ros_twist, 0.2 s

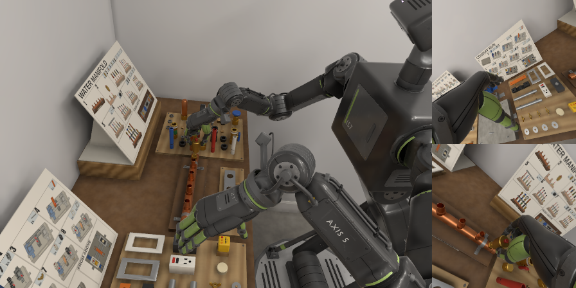R 527 -220 914, 0 0 -100, 100 -8 0, 15, tips 15 28 124, 16 69 125, 6 45 63, -10 43 56, -22 42 51. L 519 299 1113, 0 0 -100, -100 0 0, 96, tips 15 12 123, 21 -106 124, 4 -106 125, -13 -107 122, -28 -104 102. Base. Camera 584 650 1635, -11 -76 -64, -99 8 8

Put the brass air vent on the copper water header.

right_twist: {linear: {x: 0.003, y: -0.007, z: -0.001}, angular: {x: 0.00, y: 0.00, z: 0.00}}
right_gripper: {position: 0.001}
right_thumb: {thumb_x: 0.000, thumb_y: 0.000, thumb_z: 0.000}
right_index: {index_x: 0.000, index_y: 0.000, index_z: 0.000}
right_middle: {middle_x: 0.000, middle_y: 0.000, middle_z: 0.000}
right_ring: {ring_x: 0.000, ring_y: 0.000, ring_z: 0.000}
right_little: {little_x: 0.000, little_y: 0.000, little_z: 0.000}
left_twist: {linear: {x: 0.000, y: 0.000, z: 0.000}, angular: {x: 0.00, y: 0.00, z: 0.00}}
left_gripper: {position: 0.096}
left_thumb: {thumb_x: 0.000, thumb_y: 0.000, thumb_z: 0.000}
left_index: {index_x: 0.000, index_y: 0.000, index_z: 0.000}
left_middle: {middle_x: 0.000, middle_y: 0.000, middle_z: 0.000}
left_ring: {ring_x: 0.000, ring_y: 0.000, ring_z: 0.000}
left_little: {little_x: 0.000, little_y: 0.000, little_z: 0.000}
cmd_vel: {linear: {x: 0.000, y: 0.000}, angular: {z: 0.00}}
